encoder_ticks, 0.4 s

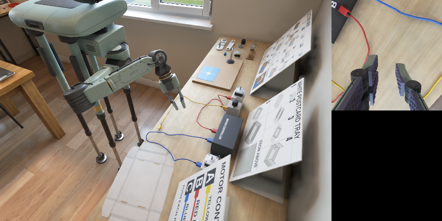R joints 82 98 -68 142 85 -89 120, 613 -64 102, 47 -9 -88, -76 -55 -35, 26. Torso joints 579. Base. Camera 907 -707 750, -36 62 -69, 89 46 -5
2978,3161,1279,3666,3016,1038,3415,26,579,0,0,2048

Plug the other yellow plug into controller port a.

3022,3164,1273,3606,3140,958,3453,26,579,0,0,2048
